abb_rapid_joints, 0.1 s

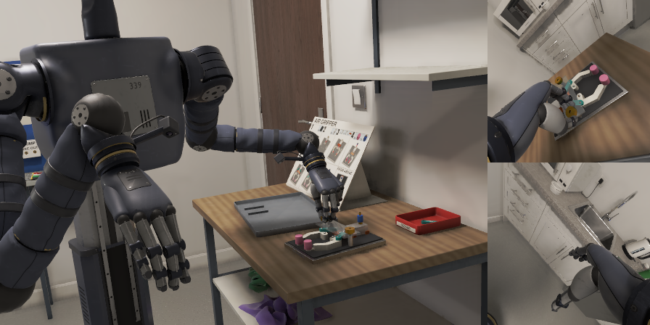R joints 27 13 -25 130 8 -115 30, 469 -134 263, 0 0 -100, 100 0 0, 96, tips 15 -12 123, 21 106 124, 4 106 125, -13 107 122, -28 104 102. L joints -56 19 62 100 91 -70 -76, 96 554 68, 0 1 -100, -96 27 0, 17, tips 16 -30 124, 24 -61 125, 7 -63 125, -10 -43 56, -22 -42 51. Torso joints 795. Base. Camera 1059 -403 524, -79 57 -20, 60 80 -9
T_ROB_R: MoveAbsJ [27.0,13.1,-24.6,130.1,8.3,-115.2,30.3], vmax, fine, tool0;
T_ROB_R: g_MoveTo 96.0;
T_ROB_R: Set_thumb [14.9,-11.9,123.1];
T_ROB_R: Set_index [21.1,105.6,124.2];
T_ROB_R: Set_middle [4.0,106.2,125.3];
T_ROB_R: Set_ring [-12.5,106.7,121.6];
T_ROB_R: Set_little [-28.1,104.3,102.2];
T_ROB_L: MoveAbsJ [-55.9,18.7,62.2,99.8,91.4,-69.8,-76.2], vmax, fine, tool0;
T_ROB_L: g_MoveTo 17.0;
T_ROB_L: Set_thumb [15.6,-30.1,124.1];
T_ROB_L: Set_index [24.0,-61.5,124.5];
T_ROB_L: Set_middle [6.5,-62.7,125.0];
T_ROB_L: Set_ring [-10.0,-43.2,55.7];
T_ROB_L: Set_little [-22.0,-41.5,50.7];
Set_torso [794.8];
Set_base [0.0,0.0,0.0];

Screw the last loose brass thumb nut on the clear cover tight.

T_ROB_R: MoveAbsJ [27.0,13.1,-24.6,130.0,8.3,-115.1,30.3], vmax, fine, tool0;
T_ROB_L: MoveAbsJ [-52.0,26.7,61.1,92.2,92.8,-86.6,-97.2], vmax, fine, tool0;
T_ROB_L: g_MoveTo 1.6;
T_ROB_L: Set_thumb [15.6,-46.6,119.0];
T_ROB_L: Set_index [22.7,-55.6,122.9];
T_ROB_L: Set_middle [5.4,-53.7,121.5];
T_ROB_L: Set_ring [-10.3,-42.6,55.9];
T_ROB_L: Set_little [-21.5,-41.6,51.0];
Set_base [0.0,0.1,0.0];
